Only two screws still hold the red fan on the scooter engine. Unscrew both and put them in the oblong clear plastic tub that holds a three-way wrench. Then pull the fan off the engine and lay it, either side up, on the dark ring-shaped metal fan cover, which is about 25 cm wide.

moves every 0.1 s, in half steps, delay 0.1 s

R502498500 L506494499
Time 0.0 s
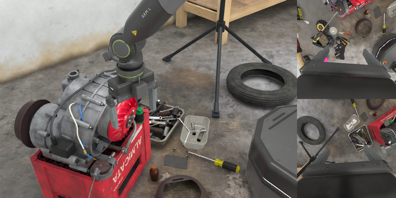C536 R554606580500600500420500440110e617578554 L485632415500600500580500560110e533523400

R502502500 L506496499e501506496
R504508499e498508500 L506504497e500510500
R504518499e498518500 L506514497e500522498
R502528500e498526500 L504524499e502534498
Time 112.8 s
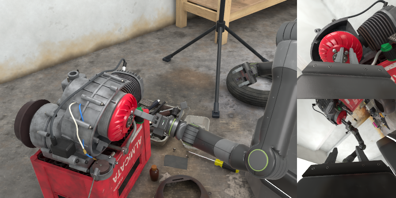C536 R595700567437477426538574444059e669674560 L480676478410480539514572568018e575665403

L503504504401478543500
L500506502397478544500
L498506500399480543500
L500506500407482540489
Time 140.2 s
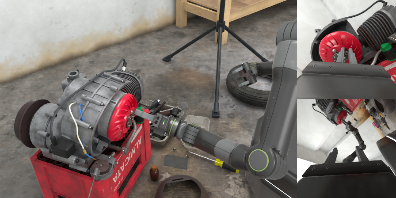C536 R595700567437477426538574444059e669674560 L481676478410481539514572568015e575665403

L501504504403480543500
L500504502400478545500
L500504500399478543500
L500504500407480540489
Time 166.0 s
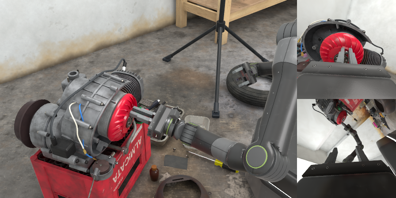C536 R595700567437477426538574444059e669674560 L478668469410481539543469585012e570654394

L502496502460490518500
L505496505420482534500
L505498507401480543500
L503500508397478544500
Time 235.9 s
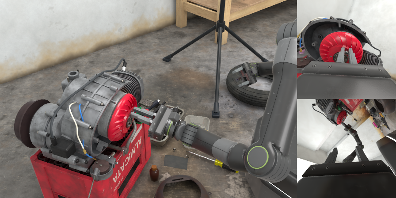C536 R595700567437477426538574444059e669674560 L478668469410481539543464583012e570654393

L502496502460490518500
L503496504420482534500
L503498506403480543500
L503498508399478543500
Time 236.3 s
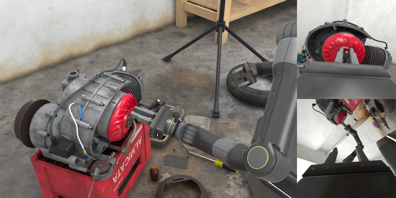C536 R595700567437477426538574444059e669674560 L479668469410481539539503592019e570655393

L505500507399478543500
L505502507407480540489
L503502504441488525500
L500498500485496506500
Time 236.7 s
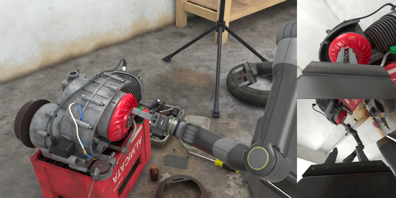C536 R595700567437477426538574444059e669674560 L479669471410480539514571569013e571656395

L499496496538508484500
L499494494580518466495
L499494492599520457500
L497496492605520456500
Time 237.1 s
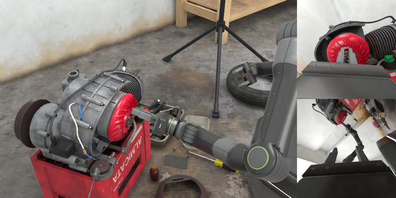C536 R595700567437477426538574444059e669674560 L479668470410481539529540587013e571656394

L497498490605522456500
L497498492595520460510
L497498494557512475506
L500498498512502496500
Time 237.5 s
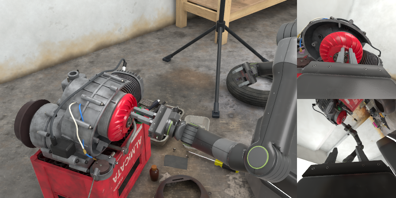C536 R595700567437477426538574444059e669674560 L479668469410481539543463583013e570654393

L500496502460490518500
L503496504420482534500
L505498507401480543500
L505500507397478544500
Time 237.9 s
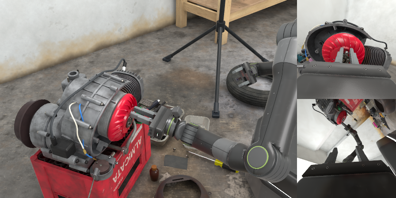C536 R595700567437477426538574444059e669674560 L479668469410481539539503592019e570655393

L503500508399478543500
L503500508407480540489
L503500504441488525500
L502498500485496506500
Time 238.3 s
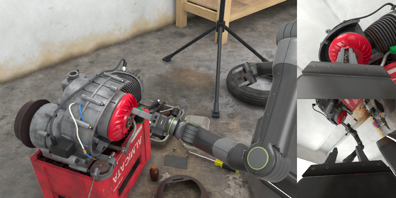C536 R595700567437477426538574444059e669674560 L479669471410481539514571569013e571656395

L501496496538508484500
L499494494582518468495
L499494492599520459500
L499496492601520457500
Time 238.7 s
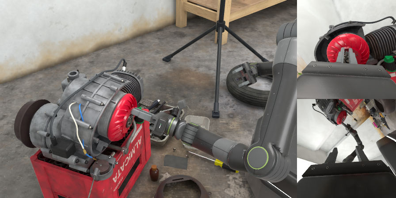C536 R595700567437477426538574444059e669674560 L479668470410480539529539587013e571656394

L499498490603522456500
L497498492595520460510
L499498494557512475506
L500498498512502496500
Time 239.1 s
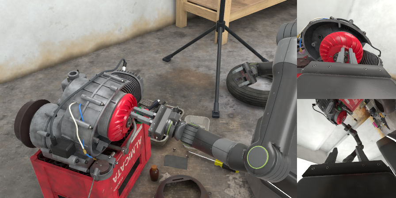C536 R595700567437477426538574444059e669674560 L478668469410481539543464583013e570654393

L502496502460490518500
L505496505420482534500
L505496507403480541500
L503498508399478543500
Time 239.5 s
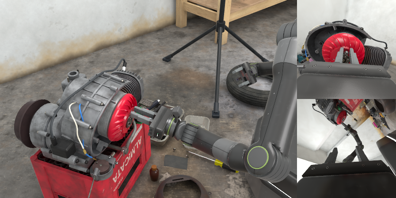C536 R595700567437477426538574444059e669674560 L479668469410481538539503592019e571655394

L503500508399478543500
L503502506407480540500
L503502504443488525500
L502500502479496509500
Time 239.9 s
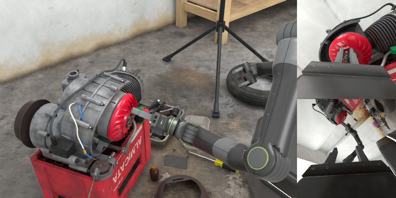C536 R595700567437477426538574444059e669674560 L479668471410480539514571569019e571656395

hold
hold
L506498497500500500503
L507500495
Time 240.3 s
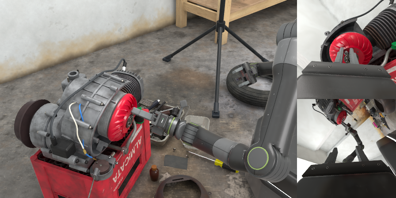C536 R595700567437477426538574444059e669674560 L479669471410480539512574566019e571657395

L503504492
L497506490494498503500
L495504495462492518500
L500500498428486531500
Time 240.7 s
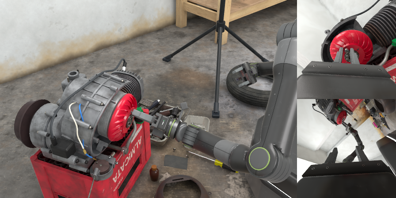C536 R595700567437477426538574444059e669674560 L479670469410480539510578562022e572656394

L502498500413482537500
L502496500411480539500
L500498500409480540500
L500498500409480538500
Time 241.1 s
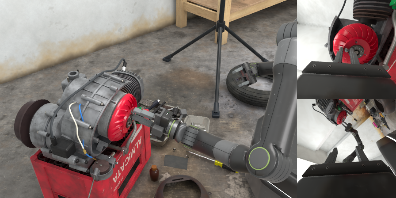C536 R595700567437477426538574444059e669674560 L479670469410480539479598501022e572656394

L502498500409482538500
L502498500409482540500
L502498500411480539500
L500498500411480539500
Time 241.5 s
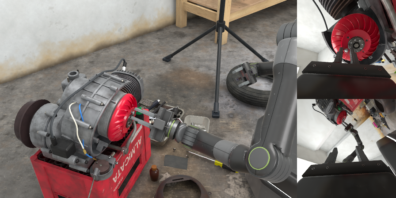C536 R595700567437477426538574444059e669674560 L479670469410481540458565437022e571655394

L500496502411482539500
L502496502409482540500
L502498500409480538500
L502498498409480538500
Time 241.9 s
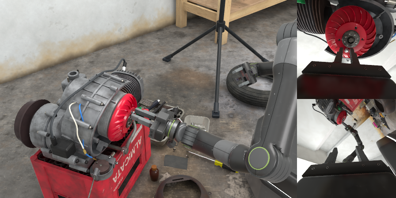C536 R595700567437477426538574444059e669674560 L479670469410481540460497408022e572656394

L502498500409482540500
L500498500409482540500
L500498500411480539500
L502496500411480539500
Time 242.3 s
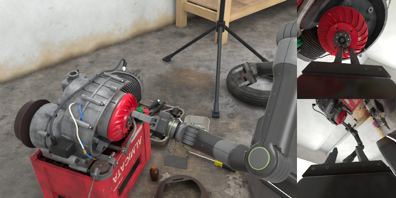C536 R595700567437477426538574444059e669674560 L479670469410482539484430430022e572656394

L502498500411482538500
L502498500416482535500
L500498500447488522500
hold
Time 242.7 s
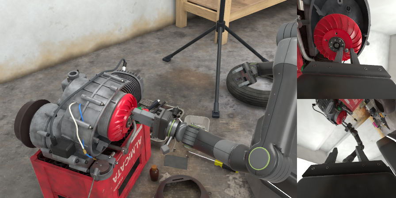C536 R595700567437477426538574444059e669674560 L479670469410482538514402485022e572656394

hold
L502496500500500500478
hold
hold
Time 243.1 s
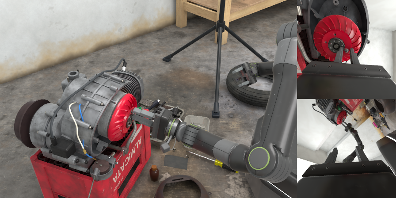C536 R595700567437477426538574444059e669674560 L479670469409482538515402489022e572656394

hold
hold
hold
L502498500506502499500
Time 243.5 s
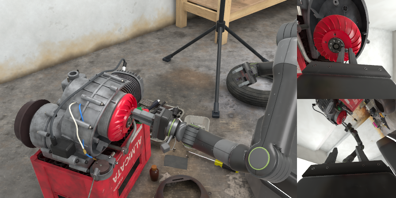C536 R595700567437477426538574444059e669674560 L479670469409482538515402488012e572656394

L502498500538508484500
L502498500572516469500
L502498500589520462500
L502498500591520462500
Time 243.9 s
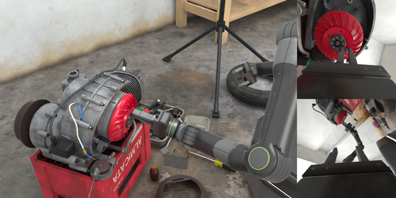C536 R595700567437477426538574444059e669674560 L479670469410482539498412453012e572656394

L502498500591518462500
L502498500591518460500
L502498500591520460500
L502498500591520462500
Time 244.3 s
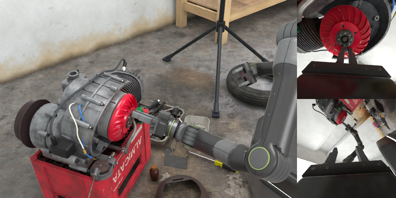C536 R595700567437477426538574444059e669674560 L479670469410482539468467411012e572656394

L502498500591518462500
L500498500591518460500
L500498500591520460500
L500498500591520462500
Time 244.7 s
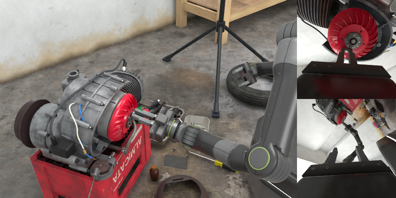C536 R595700567437477426538574444059e669674560 L479670469410481540456540420012e572656394

L500498500591518462500
L500498498591518460500
L500498498591520460500
L500498498591520460500
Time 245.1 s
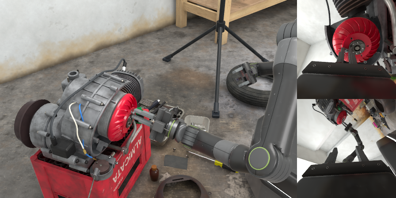C536 R595700567437477426538574444059e669674560 L479670469410481540468591473012e572656394

L500498498591518460500
L500498498591518460500
L500498500591518462500
L500498500591518462500
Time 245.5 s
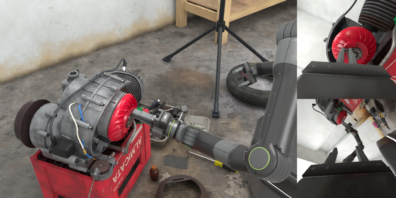C536 R595700567437477426538574444059e669674560 L479670469410480539498591542012e572656394

L500498500591520460500
L500498500589520461500
L500498498589520461500
L500498498591518462500
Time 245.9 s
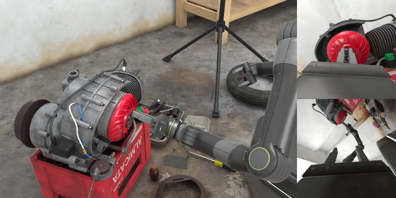C536 R595700567437477426538574444059e669674560 L479670469410480539529540587012e572656394

L500498500591518462500
L500498500586518463500
L502498500553512476500
L504498497
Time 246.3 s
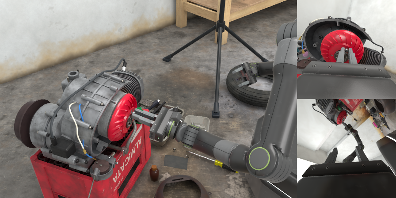C536 R595700567437477426538574444059e669674560 L479670469410481538542472586012e572656394

L506500497502500500500
L508500497
L513500494
L517500493
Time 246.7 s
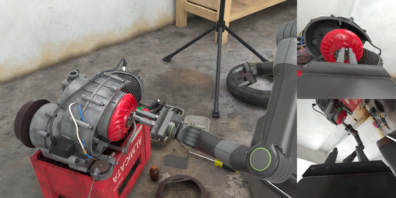C536 R595700567437477426538574444059e669674560 L480670469410481538542469585012e573656394

L523502491
L525502490
L515500494
hold
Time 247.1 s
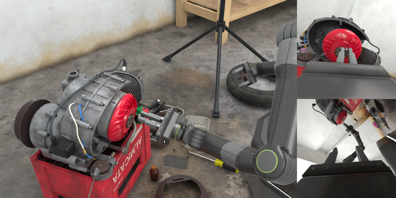C536 R595700567437477426538574444059e669674560 L485671467410481538542469585012e576656392

hold
L502498500
L505504505500500498500
L516532528495494482500
L528560554491490467500
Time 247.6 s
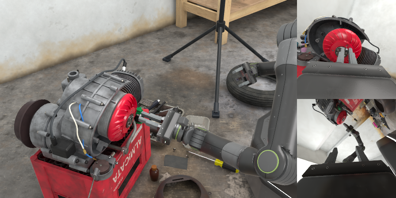C536 R595700567437477426538574444059e669674560 L485672467409482538542469585012e577656392

L538572567488492461500
L541574571488494461500
L541576571488498461500
L543576569488500461500
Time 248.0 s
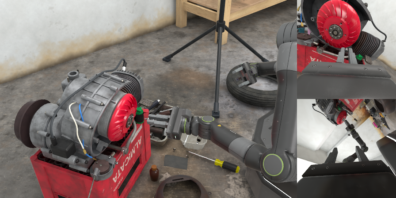C536 R595700567437477426538574444059e669674560 L493687480406509532527466590012e587669405

L544576568488502459500
L545576570486506460500
L547574570486508460500
L549574572488510457500
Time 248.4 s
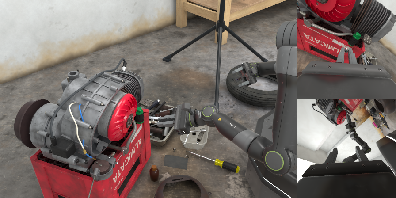C536 R595700567437477426538574444059e669674560 L502704496413539531519468593012e594679421

L551572571488512457500
L553570571485512456500
L555568571485514456500
L557566570485514456500
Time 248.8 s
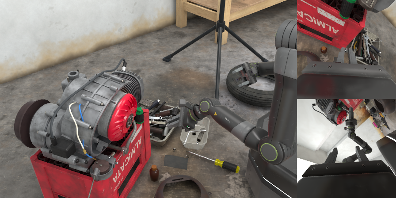C536 R595700567437477426538574444059e669674560 L513720512433567531516472595012e595683437

L559564568485516454500
L561562570485516452500
L565560569485516452500
L567558567485516452500
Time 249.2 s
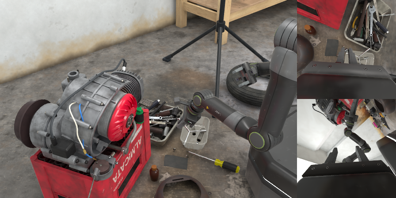C536 R595700567437477426538574444059e669674560 L526735527463589528519477596012e590685453

L566556565485516454500
L561554560485516456500
L538562535492510473500
L514566510
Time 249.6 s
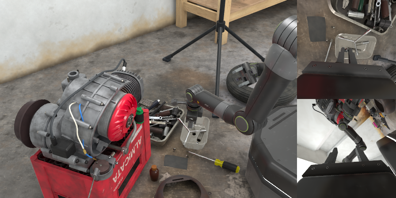C536 R595700567437477426538574444059e669674560 L540748541500598519523482596012e582681472

L502546498
L498516498
L498504498500500500500
hold
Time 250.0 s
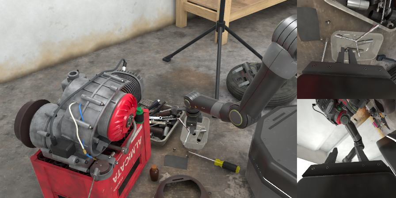C536 R595700567437477426538574444059e669674560 L542758543504598518524481595012e579680476

L500498500
hold
hold
hold
L500526498
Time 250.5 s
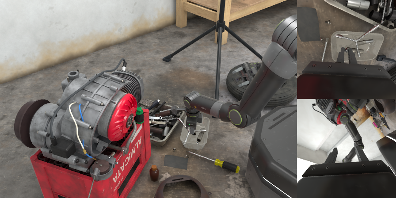C536 R595700567437477426538574444059e669674560 L542758543504598518524482595012e579680476

L500552500
L500556500
L500548500
L500538500
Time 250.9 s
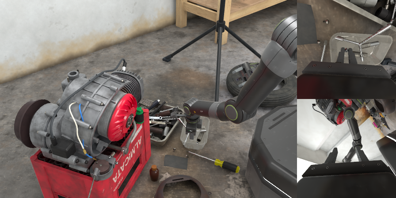C536 R595700567437477426538574444059e669674560 L542769543504598518524482595012e576678481

L500526500
L500516498
L500510498
L500506500
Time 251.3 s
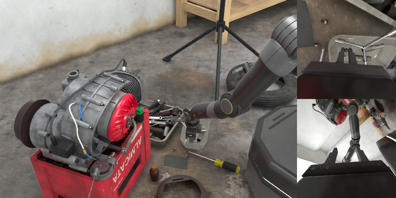C536 R595700567437477426538574444059e669674560 L542775543504598518524482595012e573675486

L500504500
hold
L502502498
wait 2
L500498500
